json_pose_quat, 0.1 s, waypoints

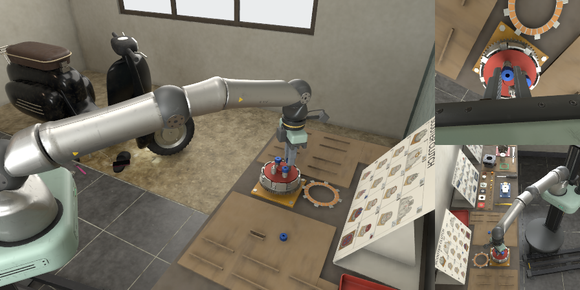R 774 12 892, 0 0 -100, -19 -98 0, 18. Base. Camera 289 -691 1506, 28 78 -56, 94 -35 -3
{"arm": {"position": [0.774, 0.012, 0.892], "rotation": [0.000, -0.996, 0.093, 0.000], "gripper": 0.018}, "base": [0.000, 0.000, 0.000]}

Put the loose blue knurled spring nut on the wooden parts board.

{"arm": {"position": [0.773, 0.013, 0.897], "rotation": [0.000, -0.996, 0.094, 0.000], "gripper": 0.000}}
